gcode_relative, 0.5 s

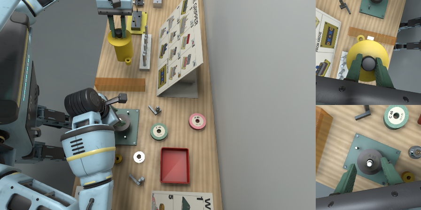R 397 -114 118, 30 12 -95, 38 -93 0, 52. L 449 158 254, -7 -34 -94, -98 20 0, 27. Camera 480 -383 777, 10 40 -91, 98 -18 3

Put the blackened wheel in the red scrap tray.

T1 G91 G1 X0.2 Y0.3 Z-27.7 A0.0 B-0.4 C0.0 S94.3
T2 G91 G1 X0.0 Y0.0 Z0.0 A0.0 B0.0 C0.0 S0.0
